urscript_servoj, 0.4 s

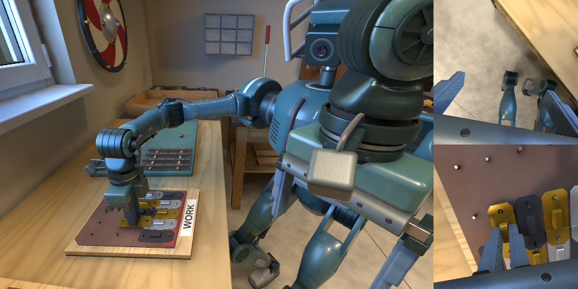R joints 85 24 -79 74 -97 98 85, 550 -126 44, 0 0 -100, -59 -80 0, 11. L joints 143 47 -120 99 -55 97 -135, 415 243 250, 0 0 -100, 0 -100 0, 110. Torso joints 242. Base. Camera 613 307 455, -52 -72 -46, -82 58 2
servoj([1.4798, 0.4191, -1.3708, 1.2872, -1.6917, 1.7043, 1.4889]) # right
rq_move(230) # right
servoj([2.4954, 0.8119, -2.0886, 1.7281, -0.9532, 1.6868, -2.3526]) # left
rq_move(0) # left
set_torso([0.242])
set_base([0.000, 0.000, 0.0000])

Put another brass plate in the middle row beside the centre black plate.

servoj([1.4653, 0.4198, -1.3768, 1.2872, -1.7001, 1.6884, 1.4874]) # right
rq_move(255) # right
set_base([0.000, 0.000, -0.0001])
